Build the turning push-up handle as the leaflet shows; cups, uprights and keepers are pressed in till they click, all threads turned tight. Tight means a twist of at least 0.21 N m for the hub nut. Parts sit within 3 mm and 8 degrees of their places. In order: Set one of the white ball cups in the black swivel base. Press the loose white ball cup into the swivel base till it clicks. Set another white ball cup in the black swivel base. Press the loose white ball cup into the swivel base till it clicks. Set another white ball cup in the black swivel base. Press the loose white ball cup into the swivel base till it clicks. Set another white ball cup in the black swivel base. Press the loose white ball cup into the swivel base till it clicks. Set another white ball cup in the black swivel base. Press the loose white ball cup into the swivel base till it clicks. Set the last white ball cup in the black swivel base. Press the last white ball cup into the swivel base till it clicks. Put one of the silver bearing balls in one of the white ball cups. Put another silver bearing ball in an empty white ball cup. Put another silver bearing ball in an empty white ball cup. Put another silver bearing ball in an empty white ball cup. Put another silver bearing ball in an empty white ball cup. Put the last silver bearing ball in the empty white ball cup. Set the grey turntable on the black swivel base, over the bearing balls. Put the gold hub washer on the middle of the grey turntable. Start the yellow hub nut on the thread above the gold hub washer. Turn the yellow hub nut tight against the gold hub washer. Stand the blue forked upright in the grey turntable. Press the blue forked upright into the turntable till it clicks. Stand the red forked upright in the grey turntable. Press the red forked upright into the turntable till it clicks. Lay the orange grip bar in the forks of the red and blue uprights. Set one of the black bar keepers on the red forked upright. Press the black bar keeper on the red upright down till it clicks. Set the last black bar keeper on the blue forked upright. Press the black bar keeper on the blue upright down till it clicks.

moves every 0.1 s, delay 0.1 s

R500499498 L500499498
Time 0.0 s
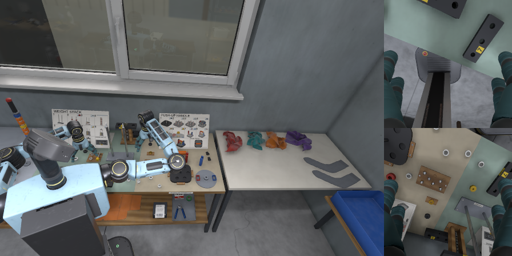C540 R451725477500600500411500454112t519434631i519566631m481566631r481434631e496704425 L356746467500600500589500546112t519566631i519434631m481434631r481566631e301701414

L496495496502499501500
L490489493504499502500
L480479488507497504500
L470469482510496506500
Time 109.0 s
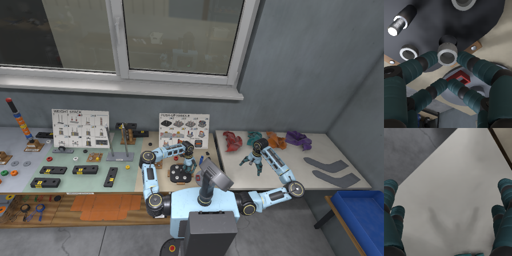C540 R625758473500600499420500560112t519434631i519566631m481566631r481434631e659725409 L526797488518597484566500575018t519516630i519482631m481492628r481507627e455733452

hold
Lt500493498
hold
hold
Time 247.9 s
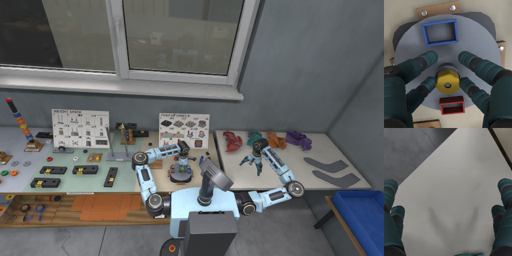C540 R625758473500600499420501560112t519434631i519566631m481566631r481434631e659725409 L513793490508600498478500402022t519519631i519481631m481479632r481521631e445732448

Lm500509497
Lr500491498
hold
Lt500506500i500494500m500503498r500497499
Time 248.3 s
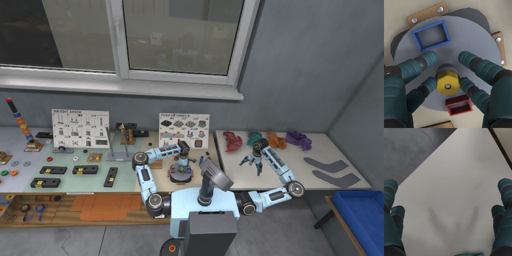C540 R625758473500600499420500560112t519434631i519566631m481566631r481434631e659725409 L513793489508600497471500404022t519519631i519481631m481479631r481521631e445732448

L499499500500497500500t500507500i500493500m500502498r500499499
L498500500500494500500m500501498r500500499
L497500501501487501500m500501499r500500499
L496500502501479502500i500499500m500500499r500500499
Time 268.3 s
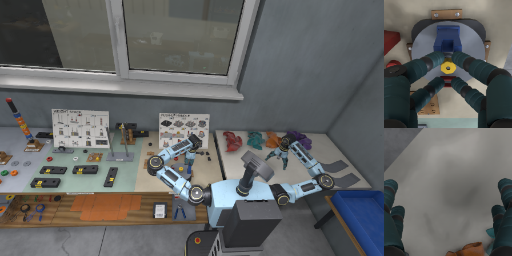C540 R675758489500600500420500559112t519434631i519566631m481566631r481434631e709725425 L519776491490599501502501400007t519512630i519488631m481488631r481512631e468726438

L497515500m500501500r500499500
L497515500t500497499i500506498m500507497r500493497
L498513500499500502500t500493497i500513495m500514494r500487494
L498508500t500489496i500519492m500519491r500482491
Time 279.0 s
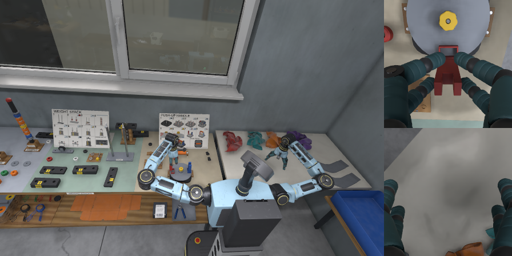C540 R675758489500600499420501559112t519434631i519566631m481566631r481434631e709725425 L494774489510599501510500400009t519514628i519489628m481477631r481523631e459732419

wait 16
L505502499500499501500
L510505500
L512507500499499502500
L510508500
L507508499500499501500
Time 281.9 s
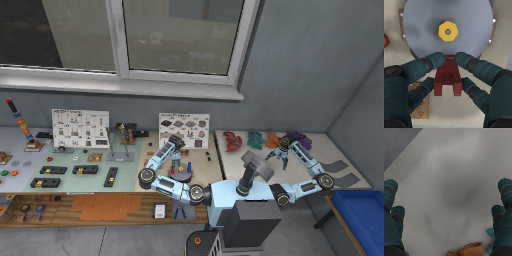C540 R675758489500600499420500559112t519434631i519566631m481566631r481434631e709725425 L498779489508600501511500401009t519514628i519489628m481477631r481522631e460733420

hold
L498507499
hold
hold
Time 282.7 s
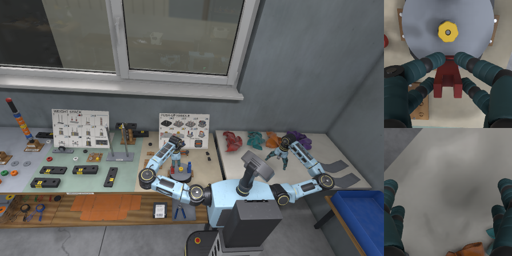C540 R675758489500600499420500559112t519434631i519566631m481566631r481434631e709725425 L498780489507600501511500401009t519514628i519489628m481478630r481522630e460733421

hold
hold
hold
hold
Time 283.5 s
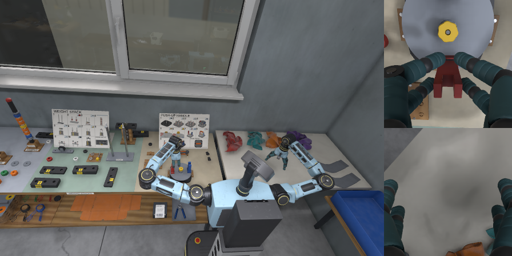C540 R675758489500600499420500559112t519434631i519566631m481566631r481434631e709725425 L498780489507600501511500401009t519514628i519489628m481478630r481522630e460733421

L498489499
L499486499
L500487498
hold
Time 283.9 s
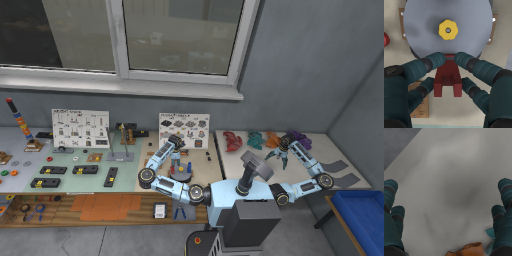C540 R675758489500600499420501559112t519434631i519566631m481566631r481434631e709725425 L497777489508600501511500401009t519514628i519489628m481477630r481523631e460732421

hold
hold
hold
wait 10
L494498499500500499500
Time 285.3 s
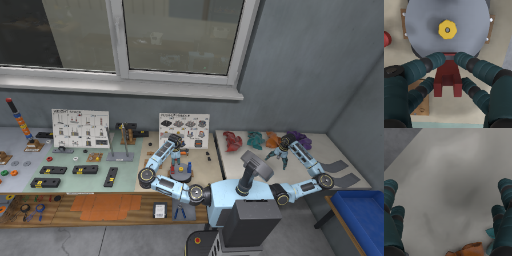C540 R675758489500600499420501559112t519434631i519566631m481566631r481434631e709725425 L497775489508600501511500401009t519514628i519489628m481477631r481523631e460732421

L487496498500500498500
L484496497501500497500
L485496497
L490497497
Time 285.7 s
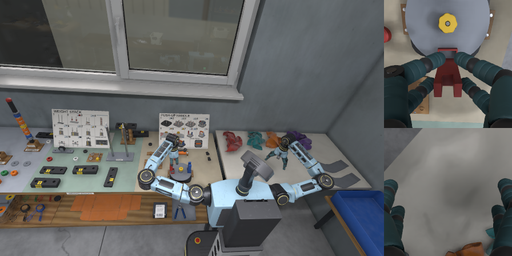C540 R675758489500600499420501559112t519434631i519566631m481566631r481434631e709725425 L494775489511599501511500401009t519514628i519489628m481477631r481523631e459733418

L494498498
hold
hold
hold
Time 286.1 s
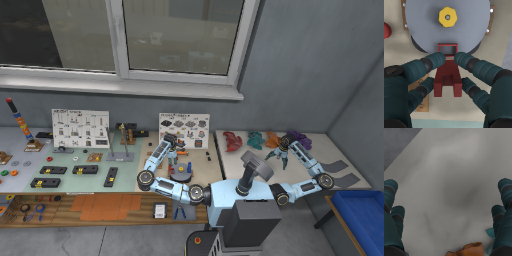C540 R675758489500600499420501559112t519434631i519566631m481566631r481434631e709725425 L492774488511599501511500401009t519514628i519489628m481477631r481523631e459733417

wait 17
L507502501500499500500
L514505502
L516507502
L514508501
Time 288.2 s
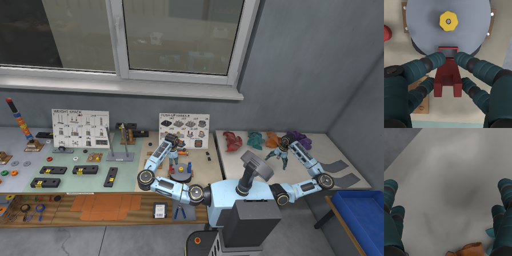C540 R675758489500600499420501559112t519434631i519566631m481566631r481434631e709725425 L494775489511599501512500401009t519514628i519489628m481477631r481523631e459733418

L509508500
L505508499
L502507499
L500506499
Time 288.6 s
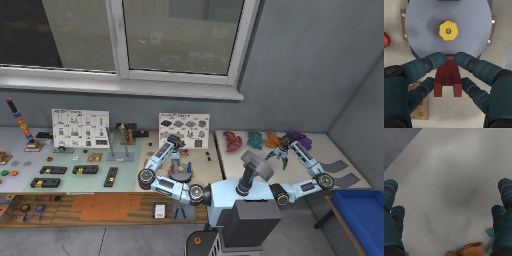C540 R675758489500600499420501559112t519434631i519566631m481566631r481434631e709725425 L497778489511599501512500401009t519514628i519489628m481477631r481523631e459733420

L500506499
L500507499
L500507499
L500507499
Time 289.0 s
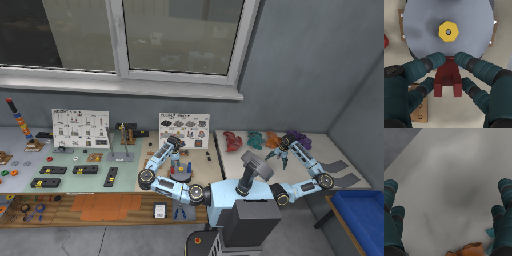C540 R675758489500600499420501559112t519434631i519566631m481566631r481434631e709725425 L497780489511599501512500401009t519514628i519489628m481477631r481523631e459734419

hold
hold
hold
hold
hold
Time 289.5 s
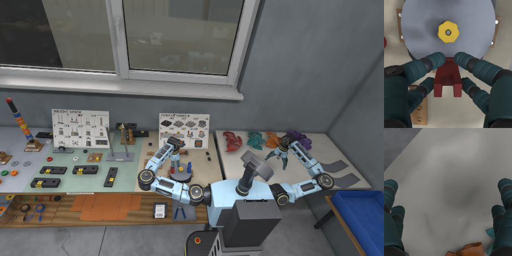C540 R675758489500600499420501559112t519434631i519566631m481566631r481434631e709725425 L497782489511599501512500401009t519515628i519489628m481477631r481523631e459734419

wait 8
Lt500501501i500499500m500512497r500488497
Lt500505502i500493502m500506499r500494499
Lt500511502i500486503m500498500r500502500
Lt500512502i500484503m500495500r500505500
Lt500509501m500494500r500506500
hold
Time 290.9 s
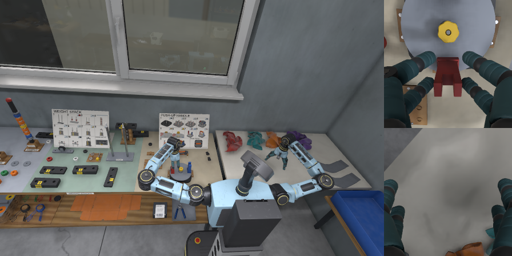C540 R675758489500600499420501559112t519434631i519566631m481566631r481434631e709725425 L497782489511599501512500401033t519526631i519476631m481474631r481526631e459734419

Lm500498500r500502500
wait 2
L500498499
L500494499
L500487499
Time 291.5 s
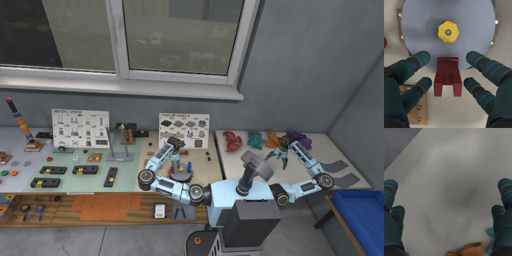C540 R675758489500600499420501559112t519434631i519566631m481566631r481434631e709725425 L497781489511599501512500401040t519528631i519472631m481471631r481529631e459734419

L500482499
L500478499
L500479500e501492502
L500485499
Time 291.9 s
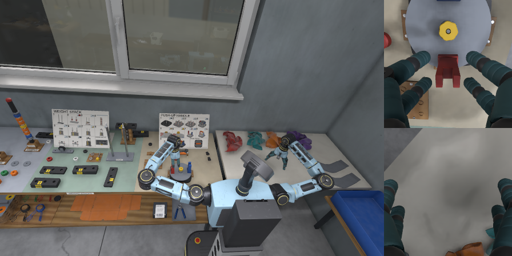C540 R675758489500600499420501559112t519434631i519566631m481566631r481434631e709725425 L497776489511599501512500401040t519528631i519472631m481471631r481529631e459733420

hold
hold
hold
hold
L499501499t500491500i500509500m500509500r500491500
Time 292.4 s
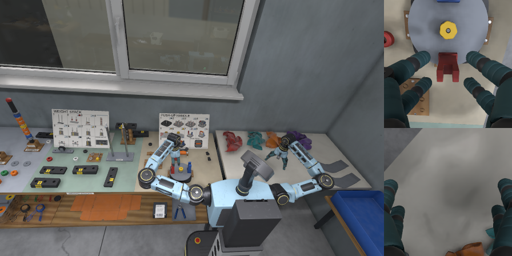C540 R675758489500600499420501559112t519434631i519566631m481566631r481434631e710725425 L497773489511599501512500401040t519528631i519472631m481471631r481529631e460731420

Lt500488500i500512500m500512500r500488500
L499502499t500488500i500512500m500512500r500488500
Lt500497500i500505500m500506500r500495500
L500502499t500490497i500514495m500514495r500486495
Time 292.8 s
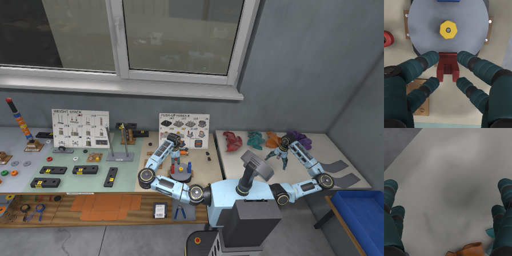C540 R675758489500600499420501559112t519434631i519566631m481566631r481434631e710725425 L497774489511599501512500401016t519516631i519484631m481483631r481517631e460731420

Lt500496500i500504500m500504500r500496500
L500502499t500494498i500509497m500508497r500491497
Lt500484492i500524487m500524487r500476487
Lt500497499i500505499m500505499r500495499
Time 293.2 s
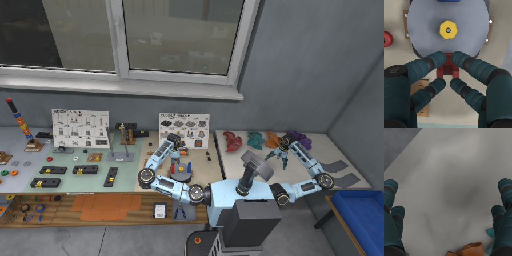C540 R675758489500600499420501559112t519434631i519566631m481566631r481434631e710725425 L497774489511599501512500401000t519507628i519495627m481494627r481506627e460732420

L500501500t500491496i500513493m500514493r500486493
L500503500t500505503i500495503m500495503r500505503
L500505499i500492503m500493503r500507503
L500508499t500505502i500492503
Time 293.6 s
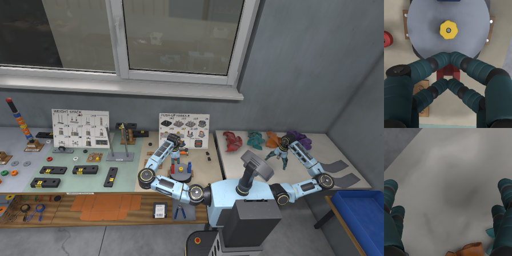C540 R675758489500600499420501559112t519434631i519566631m481566631r481434631e710725425 L497775489511599501512500401002t519510630i519492629m481491630r481509630e460732420

L500510499
L500510499
L500513499m500498501
L499514500r500502502
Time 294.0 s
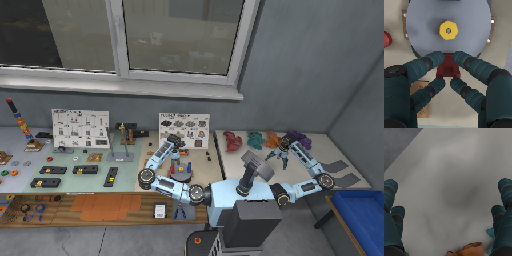C540 R675758489500600500420500559112t519434631i519566631m481566631r481434631e710725425 L497776489510599502512501401009t519513631i519488631m481489630r481511630e460732420

L499514500t500499500m500498502
Lr500503503
Lm500498503
L499507500r500504503
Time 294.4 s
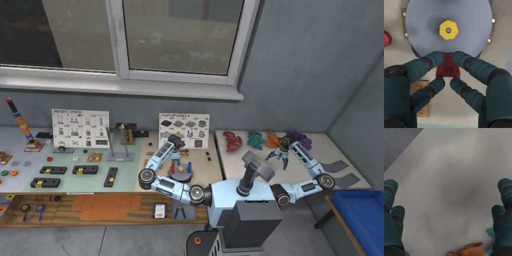C540 R675758489500600500420500559112t519434631i519566631m481566631r481434631e709725425 L497777489509600502512501401008t519512631i519488631m481489630r481510629e460732420

L499501500m500497503
L499495500m500497503r500504503
L499489499m500496503r500504503
L499489498r500505503
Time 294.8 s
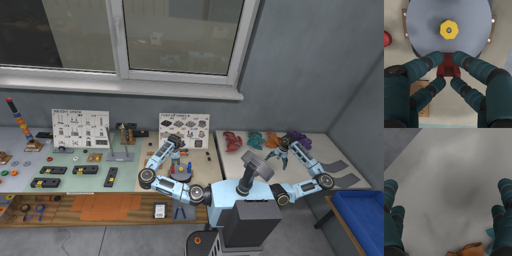C540 R675758489500600499420501559112t519434631i519566631m481566631r481434631e709725425 L497776490510600501512500401008t519512631i519488631m481488632r481513632e460732420

L500491498m500498500r500501500
Lm500501499r500498499
Lr500498498
Lm500501499
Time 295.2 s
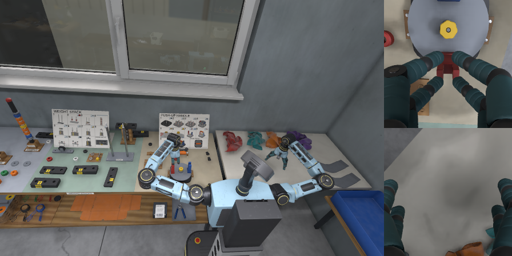C540 R675758489500600499420501559112t519434631i519566631m481566631r481434631e710725425 L497774489511599501512500401008t519512631i519487631m481487632r481513632e460732420

Lr500499499
L501499499t500506500i500495500m500495499r500505500
L506495500500499501500t500518500i500483500m500483499r500517500
L514491501499499504500t500525500i500476500m500476500r500524500
L528493503499499508500
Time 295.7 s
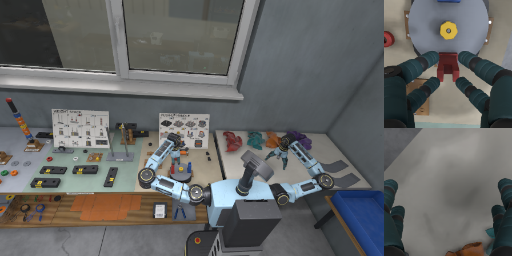C540 R675758489500600499420501559112t519434631i519566631m481566631r481434631e710725425 L498772489510600501513500401038t519528631i519474631m481474631r481526632e460731421

L541497504498499511500
L547502505498499513500t500503500e518485541
L547504505498498513500e522484543
L539504504499499511500
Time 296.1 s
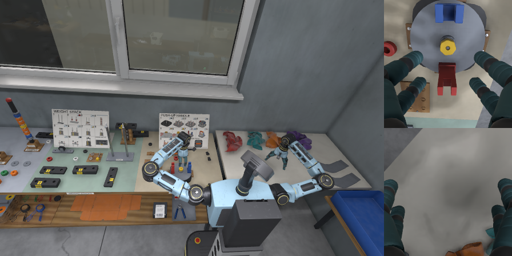C540 R675758489500600499420501559112t519434631i519566631m481566631r481434631e709725425 L511772491497600499514499401058t519538631i519463631m481463631r481537631e465727433

L529504503499499508500r500501500
L517502501
hold
hold
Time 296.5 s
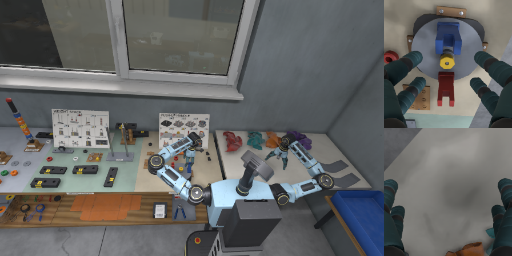C540 R675758489500600499420501559112t519434631i519566631m481566631r481434631e709725425 L519773492489599498515500401059t519538631i519463631m481463631r481537631e470725440

hold
hold
L499491501
L497483506
L493484521501501499500
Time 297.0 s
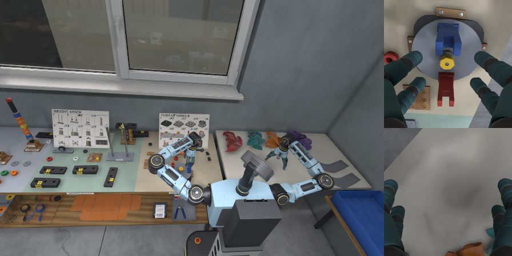C540 R675758489500600499420501559112t519434631i519566631m481566631r481434631e710725425 L519771492490599498515500401059t519538631i519463631m481463631r481537631e470724440

L488493537501502498500
L483507553501503497500
L479519564501503496500
L477527569501504496500
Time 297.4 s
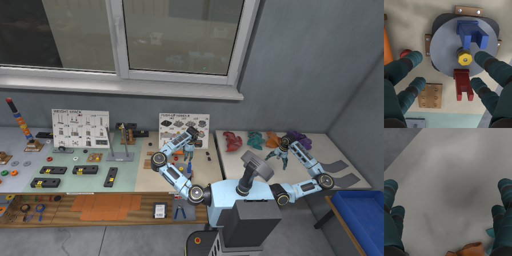C540 R675758489500600499420501559112t519434631i519566631m481566631r481434631e710725425 L515771507493600498513499401059t519538631i519463631m481463631r481537631e474725446

L477531571502504496500e531511535
L477534571502504496500
L478535567503504496500
L481537555
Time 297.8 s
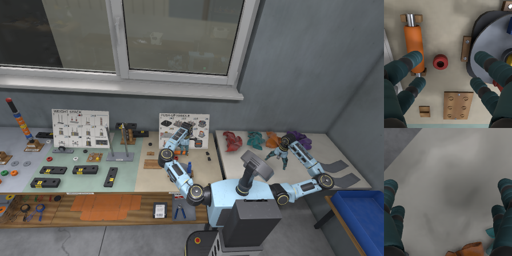C540 R675758489500600500420501559112t519434631i519566631m481566631r481434631e710725425 L509781529498600498509498400059t519538631i519463631m481463631r481537631e486729457

L486538540503502498500
L491534524
L495528512502501500500
L497518504
